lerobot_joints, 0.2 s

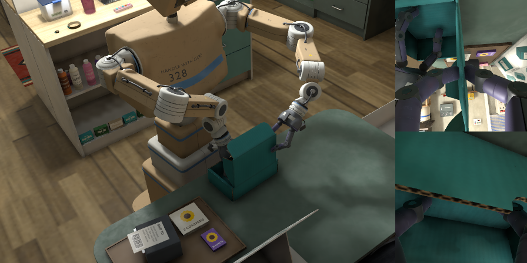R joints 94 0 -121 101 -57 -29 85, 403 -56 18, 40 10 -91, -24 97 1, 65, tips 0 -42 146, 0 40 146. L joints 84 23 -91 69 -45 31 -42, 475 28 138, -5 -78 -62, 99 -11 5, 0, tips 0 9 142, 0 -7 141. Torso joints 410. Base. Camera 1242 -856 1196, -62 46 -64, 66 75 -9
{"right_j1.pos": 94.3, "right_j2.pos": 0.1, "right_j3.pos": -120.9, "right_j4.pos": 101.4, "right_j5.pos": -56.9, "right_j6.pos": -28.9, "right_j7.pos": 85.1, "right_grip.pos": 52, "right_thumb_x.pos": 0.0, "right_thumb_y.pos": -41.5, "right_thumb_z.pos": 145.7, "right_index_x.pos": 0.0, "right_index_y.pos": 40.1, "right_index_z.pos": 146.1, "left_j1.pos": 84.2, "left_j2.pos": 22.9, "left_j3.pos": -91.4, "left_j4.pos": 69.5, "left_j5.pos": -45.0, "left_j6.pos": 30.6, "left_j7.pos": -42.4, "left_grip.pos": 0, "left_thumb_x.pos": 0.0, "left_thumb_y.pos": 9.2, "left_thumb_z.pos": 141.5, "left_index_x.pos": 0.0, "left_index_y.pos": -7.0, "left_index_z.pos": 141.3, "t1.pos": 410.1, "forward.pos": 0.0, "left.pos": 0.0, "turn_left.pos": 0.0}

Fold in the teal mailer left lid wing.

{"right_j1.pos": 92.7, "right_j2.pos": -0.3, "right_j3.pos": -122.0, "right_j4.pos": 99.4, "right_j5.pos": -55.6, "right_j6.pos": -28.8, "right_j7.pos": 83.5, "right_grip.pos": 64, "right_thumb_x.pos": 0.0, "right_thumb_y.pos": -42.6, "right_thumb_z.pos": 147.7, "right_index_x.pos": 0.0, "right_index_y.pos": 54.0, "right_index_z.pos": 148.1, "left_j1.pos": 86.0, "left_j2.pos": 21.8, "left_j3.pos": -93.5, "left_j4.pos": 70.0, "left_j5.pos": -45.5, "left_j6.pos": 30.7, "left_j7.pos": -46.0, "left_grip.pos": 0, "left_thumb_x.pos": 0.0, "left_thumb_y.pos": 5.7, "left_thumb_z.pos": 140.5, "left_index_x.pos": 0.0, "left_index_y.pos": -1.5, "left_index_z.pos": 139.3, "t1.pos": 408.9, "forward.pos": 0.0, "left.pos": -0.1, "turn_left.pos": 0.0}
